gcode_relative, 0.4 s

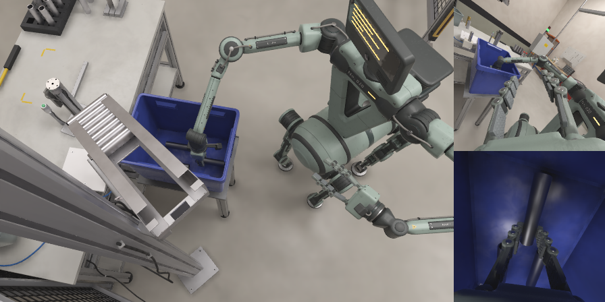R 648 -240 612, 0 0 -100, 71 71 0, 29. L 423 160 1056, 19 -98 -6, -64 -16 75, 52. Camera 818 284 2049, -18 -32 -93, -82 56 -3

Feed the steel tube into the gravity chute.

T1 G91 G1 X0.0 Y0.0 Z7.0 A0.0 B0.0 C0.0 S0.0
T2 G91 G1 X2.1 Y-3.4 Z0.3 A0.3 B0.2 C0.5 S52.0
